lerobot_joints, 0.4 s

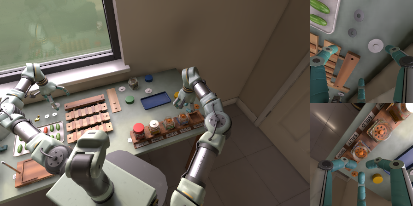R joints 105 6 -103 56 -107 108 131, 607 -40 139, 0 -1 -100, 47 88 -1, 25, tips 0 -21 132, 17 10 132, -18 10 132. L joints 107 91 -101 67 -123 117 45, 326 690 74, 6 -14 -99, -28 95 -15, 125, tips 0 71 147, 61 -35 147, -61 -35 147. Torso joints 261. Base. Camera -30 -196 929, 57 31 -76, 49 -87 1
{"right_j1.pos": 104.9, "right_j2.pos": 6.5, "right_j3.pos": -103.0, "right_j4.pos": 56.4, "right_j5.pos": -106.6, "right_j6.pos": 108.3, "right_j7.pos": 131.2, "right_grip.pos": 18, "right_thumb_x.pos": 0.0, "right_thumb_y.pos": -20.8, "right_thumb_z.pos": 132.1, "right_index_x.pos": 17.5, "right_index_y.pos": 10.0, "right_index_z.pos": 132.1, "right_middle_x.pos": -17.8, "right_middle_y.pos": 10.4, "right_middle_z.pos": 132.3, "left_j1.pos": 107.1, "left_j2.pos": 90.7, "left_j3.pos": -101.4, "left_j4.pos": 67.4, "left_j5.pos": -122.9, "left_j6.pos": 116.6, "left_j7.pos": 45.1, "left_grip.pos": 88, "left_thumb_x.pos": 0.0, "left_thumb_y.pos": 71.1, "left_thumb_z.pos": 146.5, "left_index_x.pos": 61.1, "left_index_y.pos": -35.4, "left_index_z.pos": 146.7, "left_middle_x.pos": -61.0, "left_middle_y.pos": -35.5, "left_middle_z.pos": 146.8, "t1.pos": 260.5, "forward.pos": 0.0, "left.pos": 0.0, "turn_left.pos": 0.0}

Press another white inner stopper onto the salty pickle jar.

{"right_j1.pos": 104.8, "right_j2.pos": 6.4, "right_j3.pos": -103.0, "right_j4.pos": 56.3, "right_j5.pos": -106.6, "right_j6.pos": 108.3, "right_j7.pos": 131.1, "right_grip.pos": 18, "right_thumb_x.pos": 0.0, "right_thumb_y.pos": -20.3, "right_thumb_z.pos": 132.1, "right_index_x.pos": 17.6, "right_index_y.pos": 10.1, "right_index_z.pos": 132.0, "right_middle_x.pos": -17.6, "right_middle_y.pos": 9.9, "right_middle_z.pos": 132.2, "left_j1.pos": 104.9, "left_j2.pos": 92.5, "left_j3.pos": -101.9, "left_j4.pos": 69.2, "left_j5.pos": -127.3, "left_j6.pos": 108.0, "left_j7.pos": 48.7, "left_grip.pos": 65, "left_thumb_x.pos": 0.0, "left_thumb_y.pos": 57.9, "left_thumb_z.pos": 146.5, "left_index_x.pos": 43.9, "left_index_y.pos": -25.1, "left_index_z.pos": 146.7, "left_middle_x.pos": -44.1, "left_middle_y.pos": -25.5, "left_middle_z.pos": 146.5, "t1.pos": 260.5, "forward.pos": 0.0, "left.pos": 0.0, "turn_left.pos": 0.0}
